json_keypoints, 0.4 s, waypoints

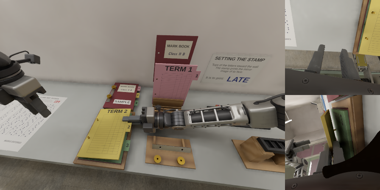R 382 93 50, 4 99 -14, -1 -14 -99, 5. L 315 337 166, 0 0 -100, -21 -98 0, 32. Base. Head 4 42. Camera 123 6 428, 74 5 -67, 7 -100 0
{"right": {"points": [377.6, -26.0, 66.1, 381.9, 94.6, 62.1, 381.7, 91.1, 36.9]}, "left": {"points": [315.4, 337.4, 286.2, 309.9, 311.7, 166.3, 320.7, 362.2, 166.1]}, "base": [0.0, 0.0, 0.000], "head": [0.070, 0.732]}

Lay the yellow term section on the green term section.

{"right": {"points": [377.8, -24.9, 65.8, 382.1, 95.1, 57.0, 381.9, 92.0, 37.2]}, "left": {"points": [315.3, 337.3, 286.2, 309.8, 311.6, 166.3, 320.7, 362.1, 166.1]}, "head": [0.069, 0.731]}
